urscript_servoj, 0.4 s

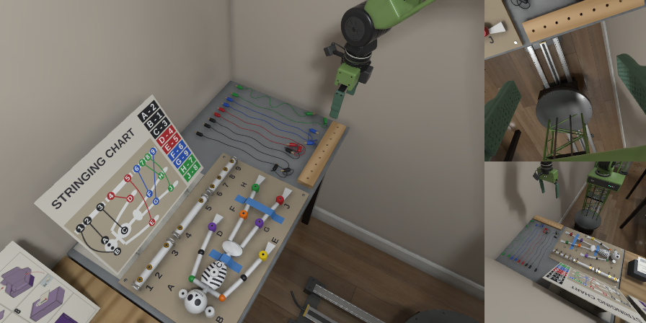R joints 17 33 110 0 38 -17, 757 -208 311, 0 0 -100, 0 -100 0, 104. Torso joints 712. Base. Camera 588 545 979, 34 -50 -80, -83 -56 0
servoj([0.2897, 0.5691, 1.9178, 0.0000, 0.6547, -0.2898])
rq_move(0)
set_torso([0.712])
set_base([0.000, 0.000, 0.0000])

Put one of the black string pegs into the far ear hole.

servoj([0.2897, 0.5648, 1.9155, -0.0001, 0.6612, -0.2897])
set_torso([0.692])
set_base([0.000, 0.000, -0.0001])
